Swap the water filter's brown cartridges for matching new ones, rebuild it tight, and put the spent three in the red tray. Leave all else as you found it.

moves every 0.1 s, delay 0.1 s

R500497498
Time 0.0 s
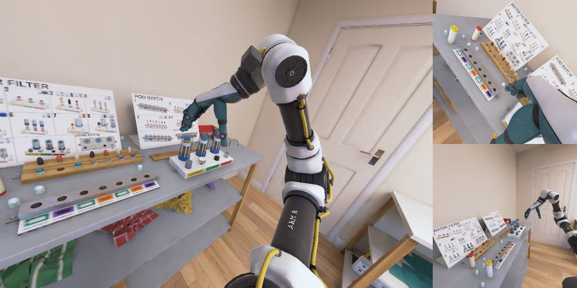C522 R501531340500600500408500538096t515488623i521606624m504606625r487607622l472604602e575543332 E432517

R500495498e498501502
R500492498e499497502
R501487498e500492501
R501482497e499489503
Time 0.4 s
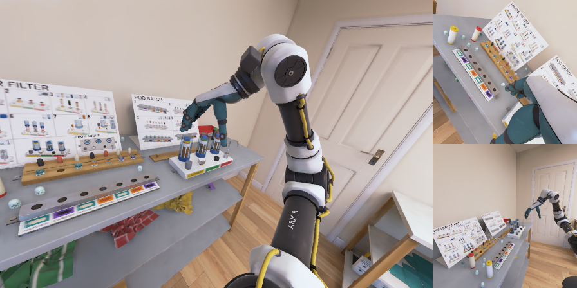C522 R500531340500600500408500538096t515488623i521606624m504606625r487607622l472604602e575543332 E432517

R501478497501500501500e499484503
R500474497e506474497
R499472498e515462488
R500467498e523449478
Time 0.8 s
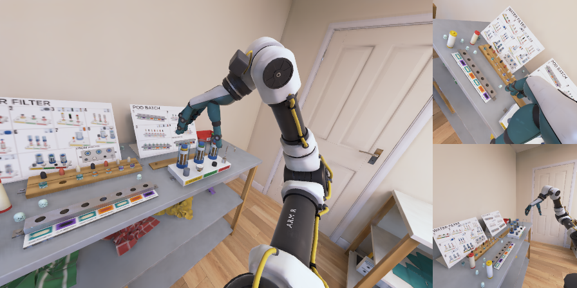C522 R495532342499600501407499538096t515488623i521606624m504606625r487607622l472604602e573542331 E432517

R500468498e516456484
R499472498e506470497
R498476499e499481506
R498475500e503475501
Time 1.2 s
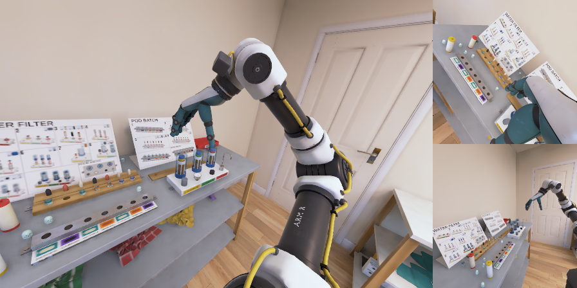C521 R489532344499600501407499538096t515488623i521606624m504606625r487607622l472604602e572537329 E432517

R498476499e503475500
R499475498e504473497
R499476497e503476500
R499476498e502477501
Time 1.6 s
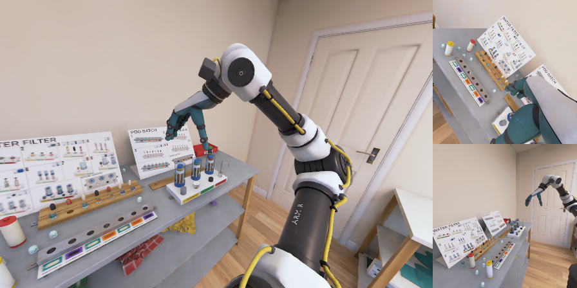C520 R484533346499600501407499537096t515488623i521606624m504606625r487607622l472604602e570534329 E432517

R498477499e500480504
R498476500e502475500
R498475499e503473498
R498476498500500500500e502474499
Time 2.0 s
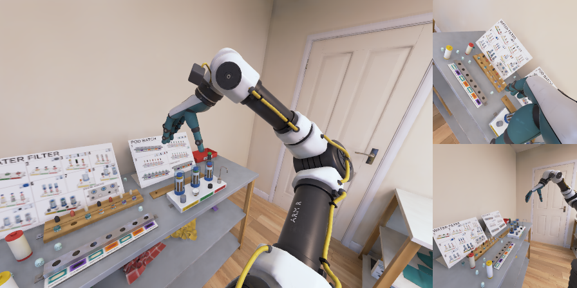C519 R480534348499600501407499537096t515488623i521606624m504606625r487607622l472604602e568532329 E432517

R498477498e501478502
R498477499e501479502
R498477499e501479502
R498477499e500479503
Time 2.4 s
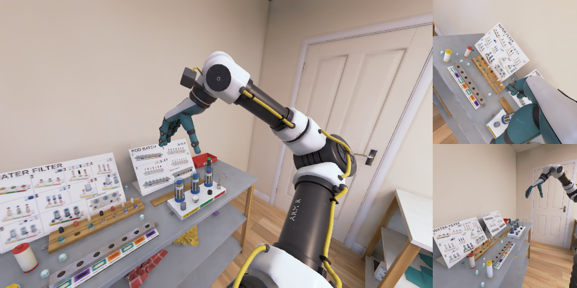C519 R476535349499600500407499537096t515488623i521606624m504606625r487607622l472604602e565531329 E432517

R497476499e501476501
R497477499e500478502
R497478499e500480503
R498477499e500480502
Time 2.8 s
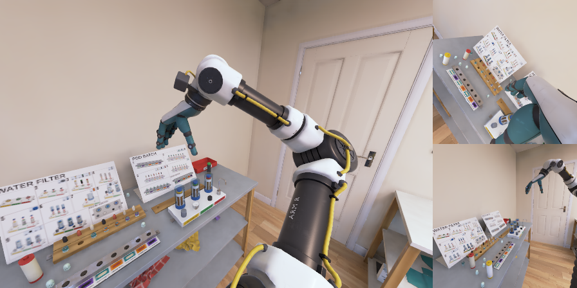C518 R473536350499600500407499537096t515488623i521606624m504606625r487607622l472604602e564529329 E432517

R498478499e499481503
R498477499e500480502
R497479499500500499500e499481504
R497477500e499480504
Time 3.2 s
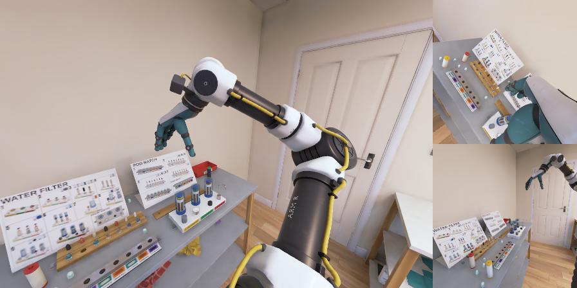C518 R471536351499600500407499537096t515488623i521606624m504606625r487607622l472604602e562528329 E432517

R497476499e499481505
R497475499e499480504
R497475499e499480504
R497477499e498485507
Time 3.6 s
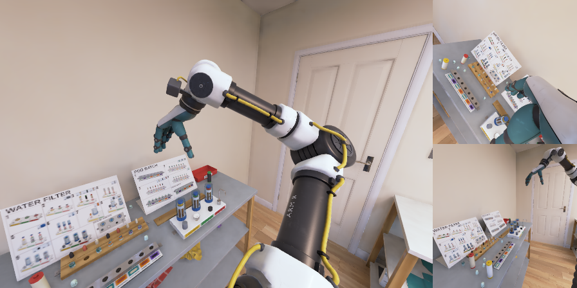C518 R470537351500600500407500537096t515488623i521606624m504606625r487607622l472604602e561528329 E432517

R497480499e496494513
R497485499e495500515
R497489500e496500510
R497494499e498501504
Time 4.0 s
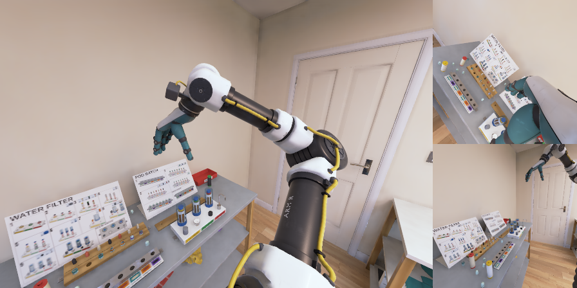C518 R469539352500600500407500537096t515488623i521606624m504606625r487607622l472604602e560532333 E432517

hold
hold
hold
hold
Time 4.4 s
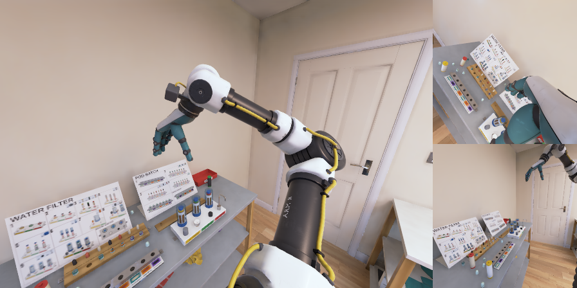C518 R469539351500600500407500537096t515488623i521606624m504606625r487607622l472604602e560532332 E432517

hold
E504502
E522511
E553526
E588544
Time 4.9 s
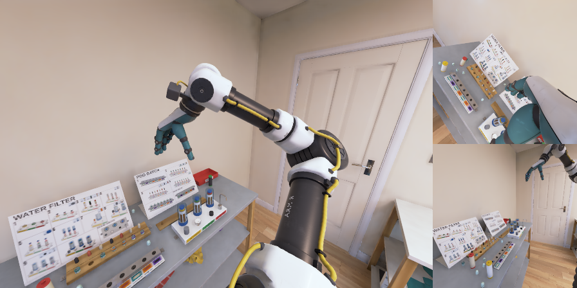C519 R474538353500600500409500541096t515488623i521606624m504606625r487607622l472604602e564531330 E434518

E617558
E630565
E626563
E604552
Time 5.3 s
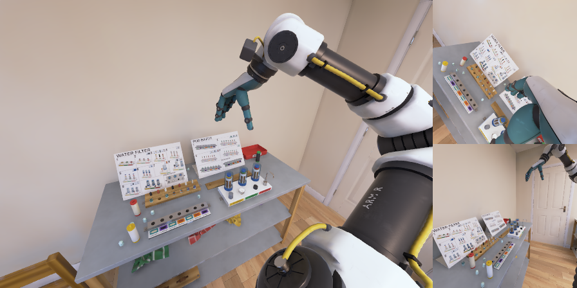C532 R532533353500600500436500577096t515488623i521606624m504606625r487607622l472604602e602526293 E460531

E568534
hold
hold
hold
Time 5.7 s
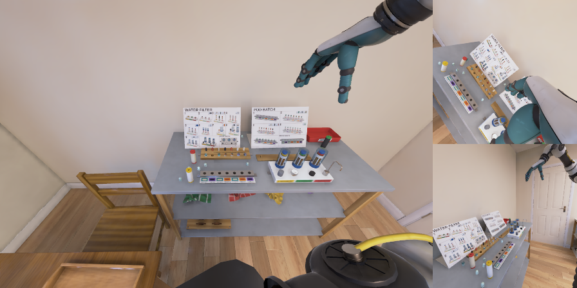C540 R567530340500600500461500592096t515488623i521606624m504606625r487607622l472604602e617523262 E477540

hold
hold
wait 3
Ri501500500m501500500r500484501l500495502
Ri502500500r500456492l502471507
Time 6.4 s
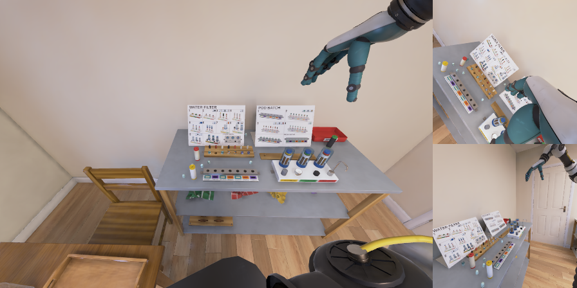C540 R568530340500600500462500593096t515488623i521606624m504606625r487603622l472603603e617523261 E478540

Ri502500500m502500500r502438465l506442491
Rr503453448l507442463
Rl505468455
Rr501497481l501493468
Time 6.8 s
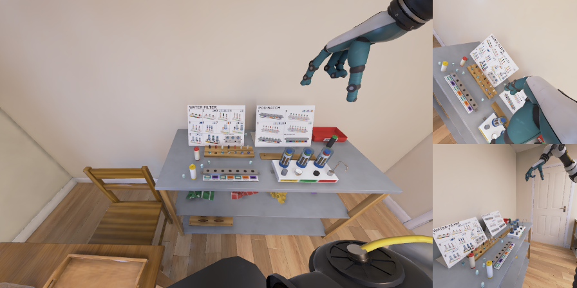C540 R568530340500600500462500593096t515488623i523606624m506606625r490539574l479537573e617523261 E478540

Rr500500495l500502488
R498498502t500503501i500496501m500496500r500501495l500501495
R500503513501502500500t500512501i500485501m500488500
R503509529504504499500m500488500
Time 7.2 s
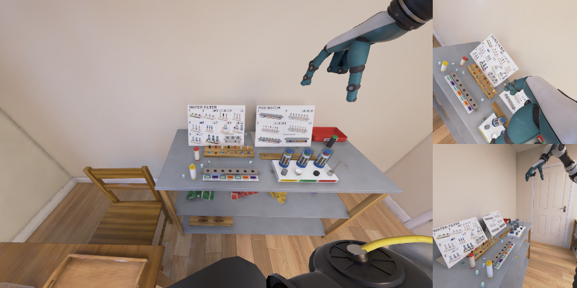C540 R568531341500600501463499593093t515492624i523599626m506601625r490540566l478539560e617524263 E478540

R506519546505507499500t500509500i501497500m500495500
R507526557506509499500t500511501i500497500m500495500r500500499l501500499
R505533560506511500500t500503500i500499500m500498500r500500501l501500500
R503537558507512501500t500512500i500495500m500494500r500500499l500500499
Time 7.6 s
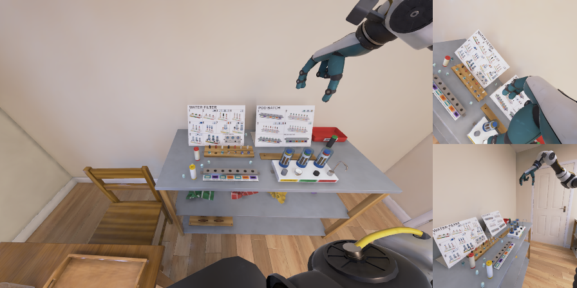C540 R571541361501600508473492596072t515505625i523591626m506593625r490540566l479539559e617538279 E478540

R500535546506512502500t500498500i501500500m500498500r500500501l500500501e489559545
R497531535504511502500t500497500e481563543
R496527527503510501500i500501500e477557537
R494529527503510502500e474554532
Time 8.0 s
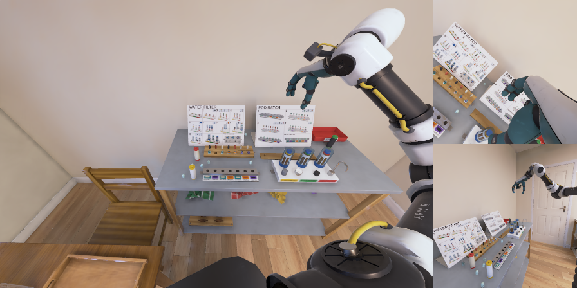C540 R572554376499599514488486598072t515504625i524591626m506590625r490540566l479539560e611562296 E478540

R492541530502514503500e470555526
R489553530501518504500e462563523
R484561525501520504500e453568519
R480565518500522504500e447570512
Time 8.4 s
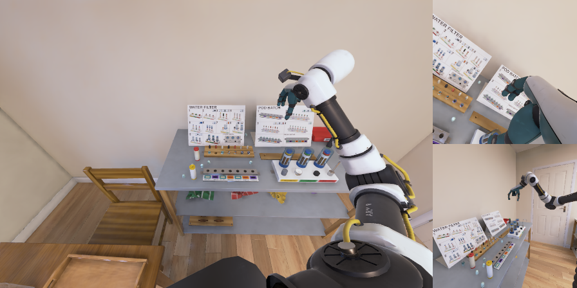C540 R568574388497599516511484598072t515503625i524591626m506591625r490540567l479539560e596586306 E478540

R477565507499523504500
R475562498497523504500
R472561488496523503500
R470558481495523502500
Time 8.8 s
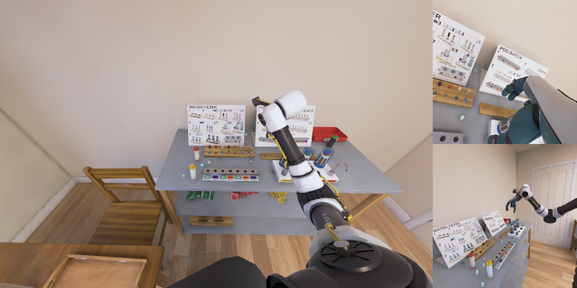C540 R559600388496599514541489590072t515503625i524591626m506591625r490540567l479539560e572610306 E478540

R468554473494523501500
R466550468494522500500
R464544462493521500500
R465537459493520499500
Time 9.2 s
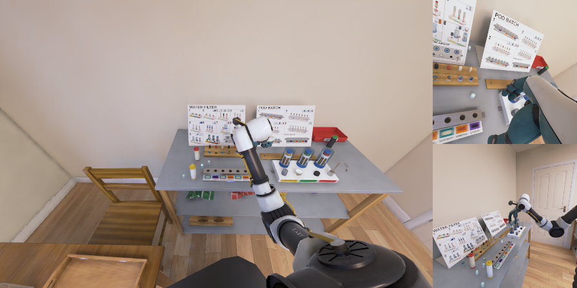C540 R546620376497600507567497574072t515503625i524591626m506591625r490540567l479539560e545625296 E478540

R469527461493517499500
R475519468494513498500
R487508482497507499500
R496502493
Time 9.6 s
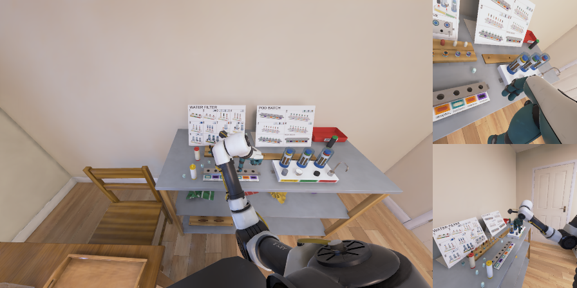C540 R537629364500600500579500561072t515503625i524591626m506591625r490540567l479539560e530629287 E478540

hold
hold
hold
hold
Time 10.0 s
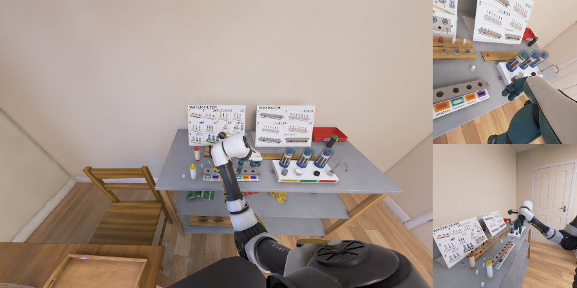C540 R537629364500600500579500561072t515503625i524591626m506591625r490540567l479539560e529629287 E478540

hold
R498497498
R498497498
hold
